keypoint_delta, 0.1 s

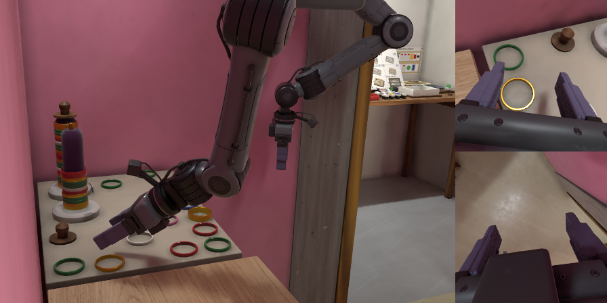R 185 480 1513, 0 100 0, 16 0 99, 94. L -219 453 924, -81 58 13, 15 0 99, 72. Base. Camera 519, 1 29 96, 100 -3 0

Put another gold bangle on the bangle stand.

R500500501 L507505487499500499500500499 B500500500
